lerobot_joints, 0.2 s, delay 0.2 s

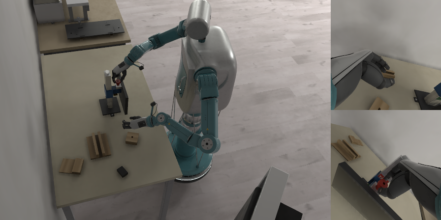R joints 45 28 -52 114 22 -77 40, 505 -75 221, 14 6 -99, 93 34 15, 14, tips 15 26 124, 16 66 125, 6 45 63. L joints -2 62 -25 131 -3 -41 128, 448 236 222, 48 -67 -57, -81 -58 0, 30, tips 16 -24 124, 21 -70 125, 4 -69 125. Torso joints 351. Base. Camera 465 1312 1596, -13 -63 -76, -99 10 9
{"right_j1.pos": 45.1, "right_j2.pos": 27.6, "right_j3.pos": -51.6, "right_j4.pos": 113.8, "right_j5.pos": 21.5, "right_j6.pos": -77.3, "right_j7.pos": 40.1, "right_grip.pos": 14, "right_thumb_x.pos": 14.8, "right_thumb_y.pos": 26.5, "right_thumb_z.pos": 123.9, "right_index_x.pos": 15.7, "right_index_y.pos": 65.6, "right_index_z.pos": 125.0, "right_middle_x.pos": 6.3, "right_middle_y.pos": 44.5, "right_middle_z.pos": 63.3, "left_j1.pos": -1.7, "left_j2.pos": 61.7, "left_j3.pos": -24.9, "left_j4.pos": 131.2, "left_j5.pos": -3.0, "left_j6.pos": -41.4, "left_j7.pos": 127.7, "left_grip.pos": 32, "left_thumb_x.pos": 15.7, "left_thumb_y.pos": -24.1, "left_thumb_z.pos": 124.2, "left_index_x.pos": 21.4, "left_index_y.pos": -69.6, "left_index_z.pos": 125.5, "left_middle_x.pos": 4.5, "left_middle_y.pos": -69.4, "left_middle_z.pos": 125.1, "t1.pos": 350.8, "forward.pos": 0.0, "left.pos": 0.0, "turn_left.pos": 0.0}

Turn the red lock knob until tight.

{"right_j1.pos": 44.2, "right_j2.pos": 9.8, "right_j3.pos": -53.9, "right_j4.pos": 106.3, "right_j5.pos": -7.6, "right_j6.pos": -107.1, "right_j7.pos": 67.6, "right_grip.pos": 0, "right_thumb_x.pos": 18.1, "right_thumb_y.pos": 43.6, "right_thumb_z.pos": 119.5, "right_index_x.pos": 17.6, "right_index_y.pos": 48.5, "right_index_z.pos": 120.0, "right_middle_x.pos": 6.3, "right_middle_y.pos": 44.4, "right_middle_z.pos": 63.2, "left_j1.pos": -1.6, "left_j2.pos": 61.6, "left_j3.pos": -25.0, "left_j4.pos": 131.2, "left_j5.pos": -3.0, "left_j6.pos": -41.4, "left_j7.pos": 127.7, "left_grip.pos": 32, "left_thumb_x.pos": 15.6, "left_thumb_y.pos": -24.2, "left_thumb_z.pos": 124.2, "left_index_x.pos": 22.1, "left_index_y.pos": -69.4, "left_index_z.pos": 125.5, "left_middle_x.pos": 4.5, "left_middle_y.pos": -69.6, "left_middle_z.pos": 125.0, "t1.pos": 350.9, "forward.pos": 0.0, "left.pos": 0.1, "turn_left.pos": 0.0}
